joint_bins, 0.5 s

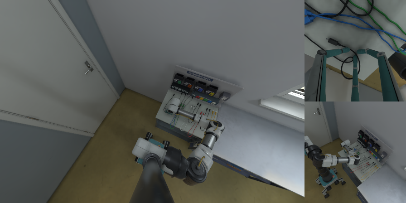R joints 67 26 -101 106 64 -71 -96, 475 14 778, -1 9 -100, -100 -2 0, 22, tips 0 -27 199, 11 7 199, -11 6 199. Torso joints 430. Base. Camera 38 19 1933, 38 18 -91, 41 -91 0

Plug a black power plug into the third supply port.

130 136 141 142 126 121 171 32 128 128 128 128 128 128 128 128 128 128 128 128 128
